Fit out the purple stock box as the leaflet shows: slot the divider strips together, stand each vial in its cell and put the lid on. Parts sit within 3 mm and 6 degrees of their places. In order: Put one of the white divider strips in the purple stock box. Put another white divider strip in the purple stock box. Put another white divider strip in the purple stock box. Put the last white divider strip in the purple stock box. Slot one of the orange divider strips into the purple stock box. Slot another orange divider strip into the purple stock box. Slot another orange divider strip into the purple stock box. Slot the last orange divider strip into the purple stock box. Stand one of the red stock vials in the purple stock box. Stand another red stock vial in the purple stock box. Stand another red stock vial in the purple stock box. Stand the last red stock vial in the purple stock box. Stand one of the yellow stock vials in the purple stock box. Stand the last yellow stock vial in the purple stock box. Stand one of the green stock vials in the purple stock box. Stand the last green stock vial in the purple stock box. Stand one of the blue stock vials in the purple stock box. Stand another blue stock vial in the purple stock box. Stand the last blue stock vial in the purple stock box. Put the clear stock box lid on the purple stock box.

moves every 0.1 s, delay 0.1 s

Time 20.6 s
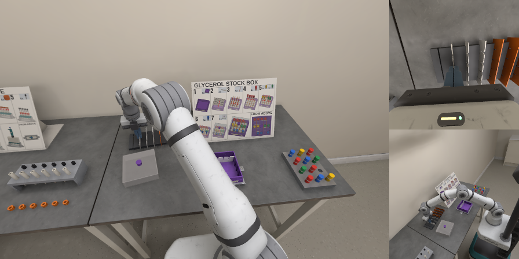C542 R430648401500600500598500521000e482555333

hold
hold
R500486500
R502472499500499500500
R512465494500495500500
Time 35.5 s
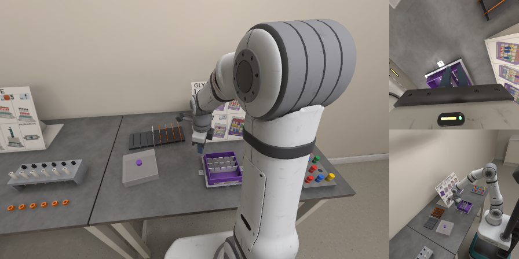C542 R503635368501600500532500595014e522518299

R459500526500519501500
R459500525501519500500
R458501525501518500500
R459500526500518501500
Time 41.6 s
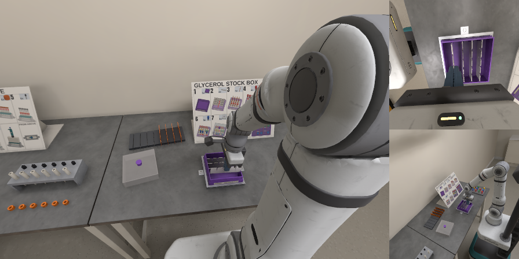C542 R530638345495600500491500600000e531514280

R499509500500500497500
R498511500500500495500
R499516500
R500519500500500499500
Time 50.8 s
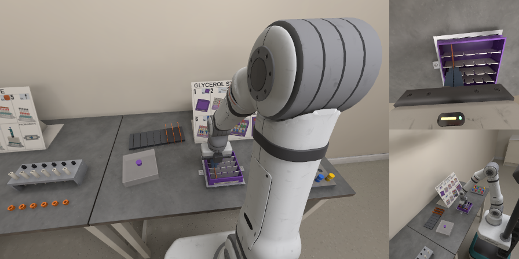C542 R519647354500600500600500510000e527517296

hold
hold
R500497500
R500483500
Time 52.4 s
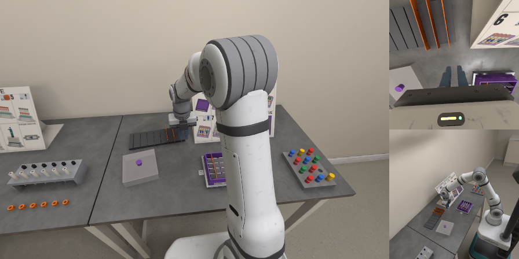C542 R485635387500600500599500516014e513527315

R463501535500498500500
R465504533501498501500
R470508528501498501500
R480514519500498500500
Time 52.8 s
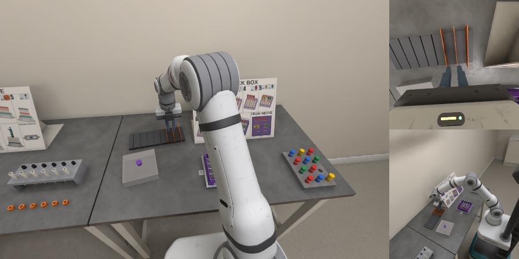C542 R469636402500600500598500519014e504537327

R489517511500498500500
R495511504
hold
hold
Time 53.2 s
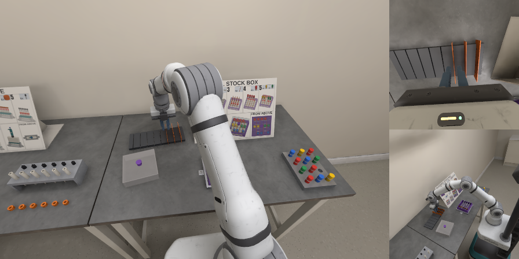C542 R463642408500600500598500522014e500544333

hold
R501507500
R501514500500501500500
R500516500
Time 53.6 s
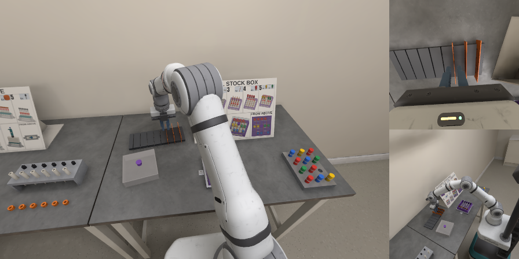C542 R463643408500600500598500522014e499544334

R500514500500500500486
R500508500
R500503500
hold
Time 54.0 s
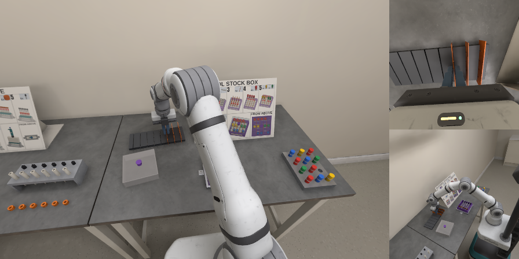C542 R463648408500600500598500521002e499546335

hold
hold
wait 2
R500485500
R502470498
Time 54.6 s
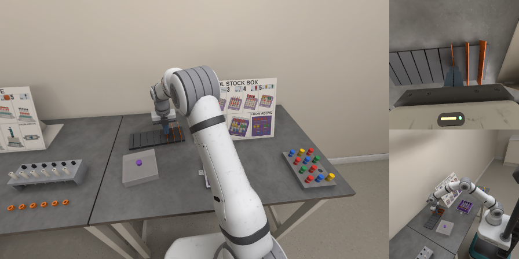C542 R463648408500600500598500521000e499546335

R512464489501501500500
R524469480501502500500
R535480472501502501500
R540492467501502501500
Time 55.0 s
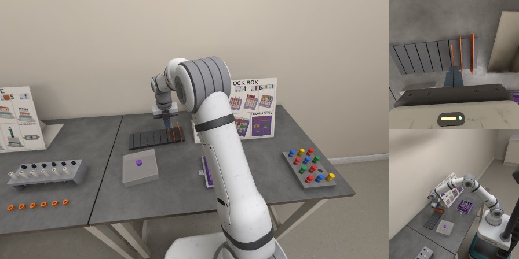C542 R468635404500600501598500520000e504537328

R542499464500502500500
R542500464500502499500
R542499465500502500500
R542499465501502500500
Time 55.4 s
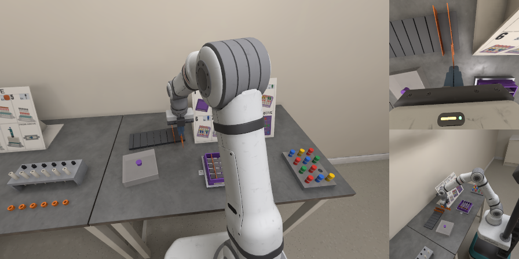C542 R486634388500600502599500517000e514526314

R542499465
R542499464500502499500
R542499465500502500500
R541500465501502500500
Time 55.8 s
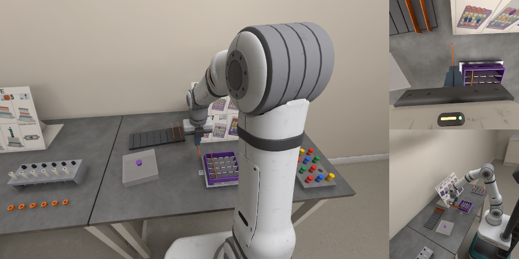C542 R504634373499600503599500514000e523519300

R539500467
R534501471500502499500
R525504480500502500500
R517506487500502500500
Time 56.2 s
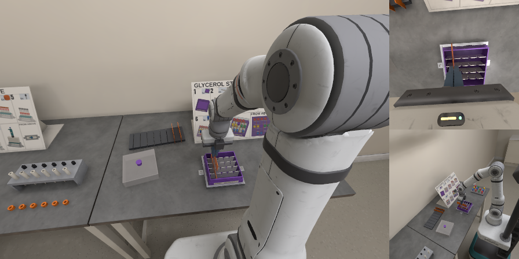C542 R521634358499600505599500511000e529515286

R509505494
hold
R500500500500500499500
hold
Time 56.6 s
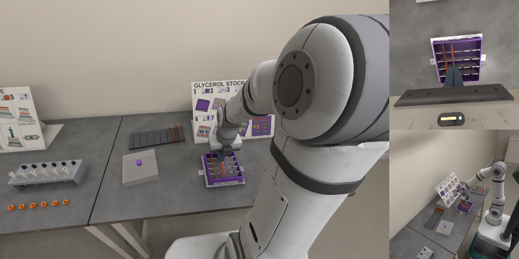C542 R525636355499600505600500510000e530515284

hold
R500503499
R500505499
R500505499
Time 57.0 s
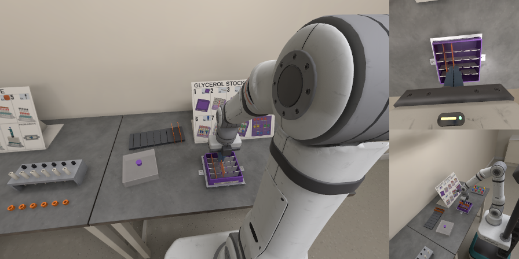C542 R525636354500600505600500510000e530515284

R500504499
R500504499
R500506500
R500509501497500500500
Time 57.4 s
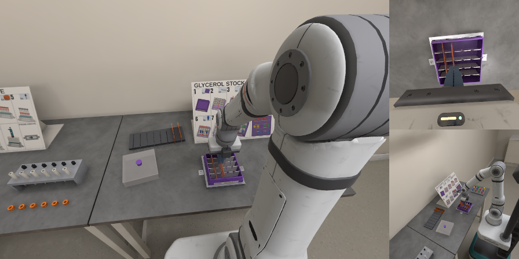C542 R525638354500600505600500510000e530515285

R500513501495500500500
R500518501496500500500
R500519500
R500512500
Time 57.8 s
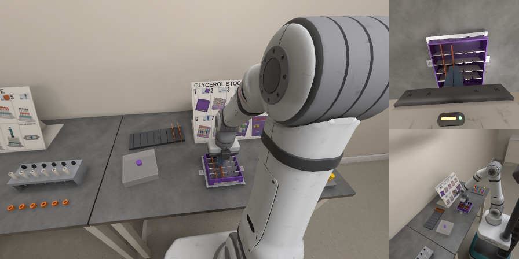C542 R525644354500600500600500510000e529517293

R500504500
hold
hold
R500501500500500500514
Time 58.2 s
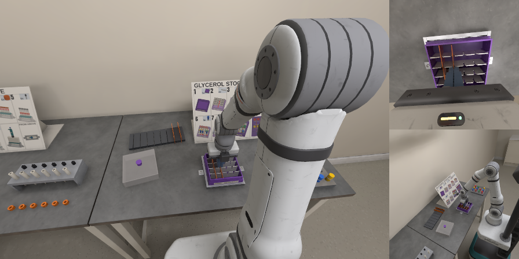C542 R525647355500600500600500510000e529517296

hold
hold
hold
hold
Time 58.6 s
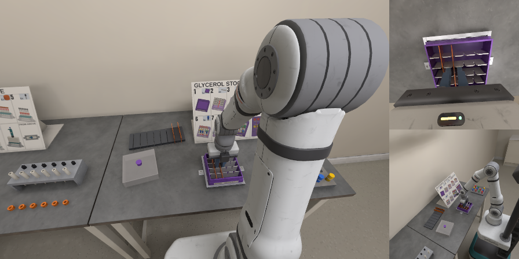C542 R525647354500600500600500510014e529517296

hold
R500491501
R499476501
R491470508
R479475520500499500500
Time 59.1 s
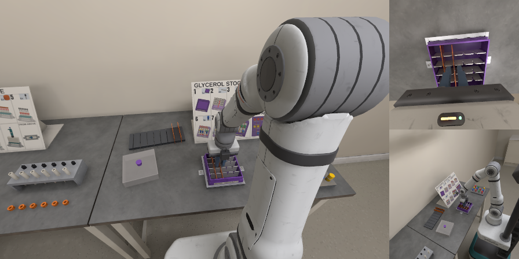C542 R525643355500600500600500510014e529516292

R470485531500498500500
R466494535500498500500
R464499536500498500500
R464501536500498500500
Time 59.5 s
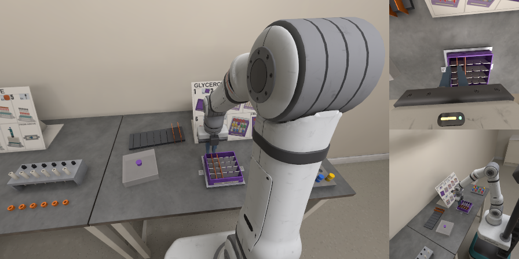C542 R514635367500600500599500512014e526518296

R464500536500498500500
R464500536501498501500
R464501536501498501500
R464501536500498500500
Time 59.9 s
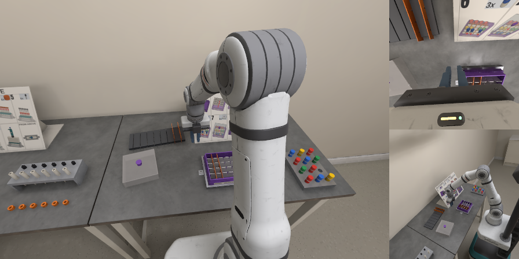C542 R498635383500600500599500515014e519523310

R464500535500498500500
R465500535501498501500
R466502534501498501500
R468506532500498500500
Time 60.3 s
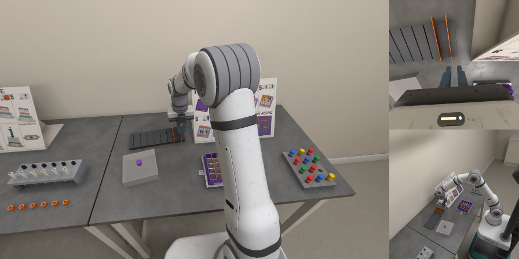C542 R482635398500600500598500518014e511532323

R475511525500497500500
R486516515
R494514506
R498507502501499500500
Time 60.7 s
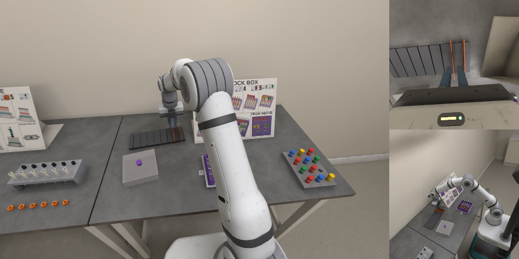C542 R472640409500600499598500521014e504541333

hold
hold
hold
R500507500500501500500
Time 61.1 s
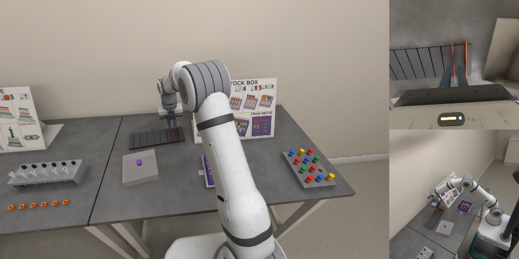C542 R471641410500600500598500522014e504542333

R500514500
R500516500
R500513500500500501486
R500508499
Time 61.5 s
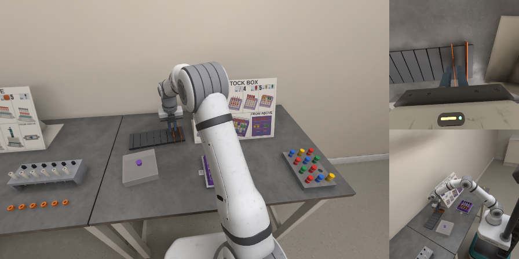C542 R471646410500600500598500521014e503544335

R500504499
R500501500
hold
hold
